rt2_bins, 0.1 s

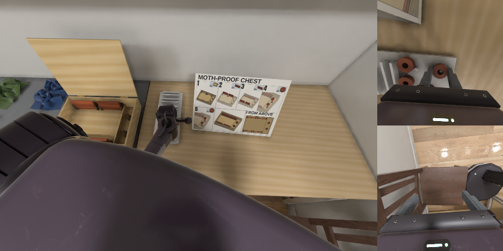R 29 -610 912, 0 0 -100, -42 91 0, 110. L 384 269 826, 0 0 -100, -91 -42 0, 36. Base. Head 27 61. Camera 110 28 1568, 43 23 -87, 46 -89 0

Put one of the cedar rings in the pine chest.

0 128 128 128 128 128 128 0 128 128 134 128 128 128 255 128 128 128 128 128
